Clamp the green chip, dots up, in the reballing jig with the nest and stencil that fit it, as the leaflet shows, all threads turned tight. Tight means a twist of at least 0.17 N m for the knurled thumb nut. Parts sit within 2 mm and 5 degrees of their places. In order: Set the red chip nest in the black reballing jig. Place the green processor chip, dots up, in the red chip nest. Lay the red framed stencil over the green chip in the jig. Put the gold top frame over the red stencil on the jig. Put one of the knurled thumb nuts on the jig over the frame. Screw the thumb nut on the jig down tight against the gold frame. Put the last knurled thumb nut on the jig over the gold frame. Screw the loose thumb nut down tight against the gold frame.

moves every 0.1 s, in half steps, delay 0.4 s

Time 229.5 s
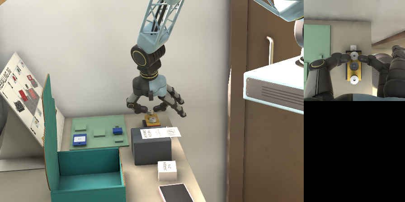C518 R493650668501588548600496505019t500478657i530611668m500520659r470610668e530508561

R501500501492500500500i500507494m500501501r500508494
R501500504479500499500
R501498507469500500500i500503498
R501498504466502500500r500501499e501436622
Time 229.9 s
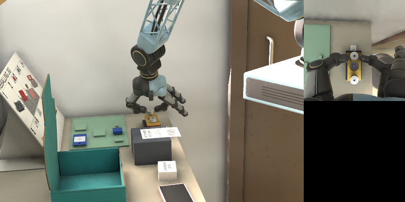C518 R493650668501588548600496505026t500474657i530620661m500523659r470619661e530508560

R501498504465500502500e503448619
R501500504465500502500
R503498506463500500500
R501498504463500500500
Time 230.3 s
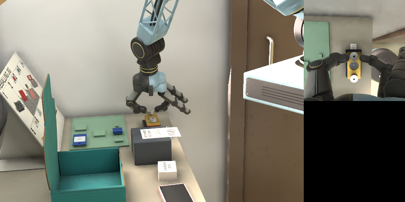C518 R493650668501595531600497505027t500474657i530625657m500524660r470624657e530496581

R500498503470500502500
hold
hold
R501500499
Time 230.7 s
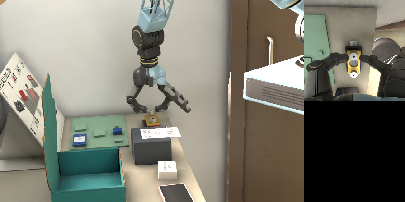C518 R493650668500600504600499505027t500474657i530625657m500524660r470625657e530489603

hold
hold
R499480499500458500500t500499501m500501500
R496462499500414500500t500497501m500503500
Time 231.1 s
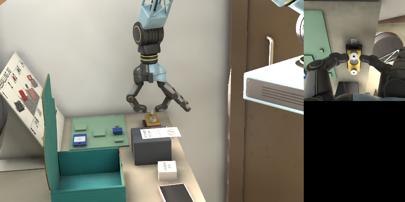C518 R493650668500600500600500506027t500474657i530625657m500524660r470625657e531488608

R496456499499396501500
R497464497499396499500t500498500
R499478496499396499500
R501492496500396500500
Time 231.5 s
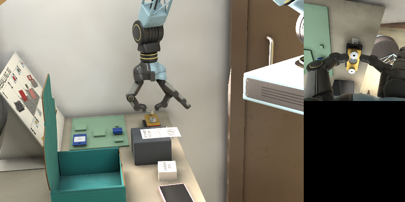C518 R493646668500600500593500536029t500473658i530625657m500525660r470625657e534484612

R503500500500396500500
R503500500500396500500
R503500500499396501500
R504500501497398500500
